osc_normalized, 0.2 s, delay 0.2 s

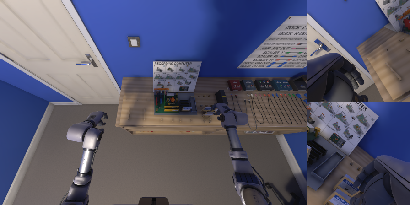R 494 -478 149, 4 0 -100, 100 1 4, 20, tips 15 29 124, 22 64 126, 5 65 125, -11 40 66, -27 38 59. L 391 330 246, 0 0 -100, -100 -3 0, 21, tips 15 -29 125, 22 -65 125, 5 -64 125, -11 -40 66, -27 -37 59. Base. Head 0 66. Camera 220 0 926, 41 0 -91, 0 -100 0

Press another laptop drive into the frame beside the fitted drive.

[-0.002, 0.004, -0.093, -0.015, 0.014, -0.013, 0.58, 0.000, 0.000, 0.000, 0.000, 0.000, 0.000, 0.000, 0.000, 0.000, 0.000, 0.000, 0.000, 0.000, 0.000, 0.000, 0.000, 0.000, 0.000, 0.000, 0.000, 0.000, 0.57, 0.000, 0.000, 0.000, 0.000, 0.000, 0.000, 0.000, 0.000, 0.000, 0.000, 0.000, 0.000, 0.000, 0.000, 0.000, 0.000, 0.000, 0.000, 0.000, 0.000]
